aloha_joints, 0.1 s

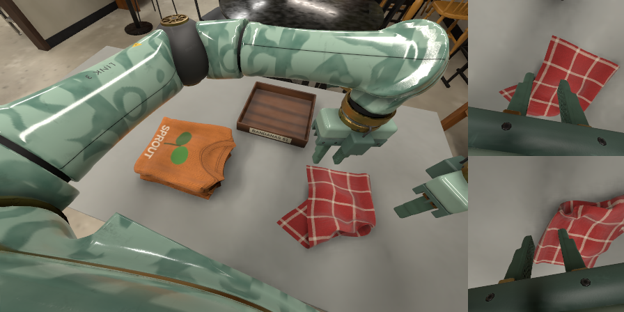R joints 114 62 -102 132 125 -103 64, 398 -245 114, 0 0 -100, -60 80 0, 34. L joints 100 0 -84 88 126 -117 -32, 445 -79 121, 0 -1 -100, 35 -94 1, 34. Torso joints 237. Base. Camera 174 27 456, 49 21 -84, 39 -92 0
[1.740, -0.007, -1.470, 1.544, 2.200, -2.034, -0.557, 0.31, 1.996, 1.077, -1.777, 2.297, 2.187, -1.795, 1.119, 0.31, 0.237, 0.000, 0.000, 0.000]

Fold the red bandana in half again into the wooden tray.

[1.757, 0.007, -1.492, 1.587, 2.215, -2.016, -0.474, 0.31, 1.974, 1.057, -1.750, 2.272, 2.192, -1.807, 0.964, 0.31, 0.237, 0.000, 0.000, 0.000]
